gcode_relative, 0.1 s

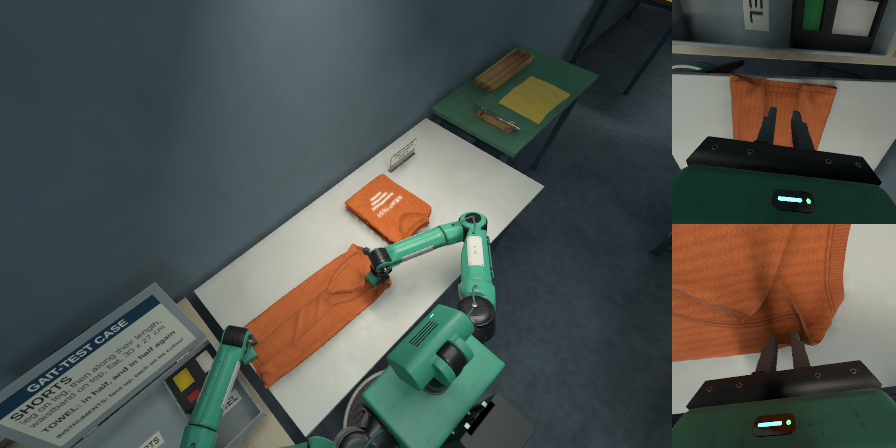R 448 -242 851, 0 -1 -100, 1 -100 1, 20. L 551 315 944, 10 1 -99, 99 -11 10, 22. Base. Camera 49 278 2240, 44 -35 -82, -67 -74 -4

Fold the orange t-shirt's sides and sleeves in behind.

T1 G91 G1 X-2.5 Y-4.1 Z-6.6
